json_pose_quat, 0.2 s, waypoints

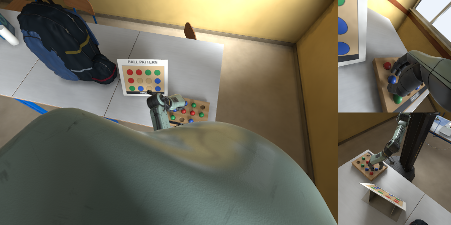R 453 267 816, 0 -1 -100, 93 -37 0, 36, tips 20 29 148, 31 83 150, 8 84 150, -14 49 79. Camera 78 35 1717, 33 24 -91, 59 -81 0
{"arm": {"position": [0.453, 0.267, 0.816], "rotation": [0.002, 0.827, 0.562, -0.003], "gripper": 0.036, "thumb": [0.020, 0.029, 0.148], "index": [0.031, 0.083, 0.150], "middle": [0.008, 0.084, 0.150], "ring": [-0.014, 0.049, 0.079]}}

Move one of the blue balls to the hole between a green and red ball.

{"arm": {"position": [0.453, 0.267, 0.810], "rotation": [-0.003, 0.827, 0.562, 0.002], "gripper": 0.016, "thumb": [0.020, 0.037, 0.149], "index": [0.031, 0.073, 0.150], "middle": [0.008, 0.073, 0.150], "ring": [-0.014, 0.049, 0.078]}}
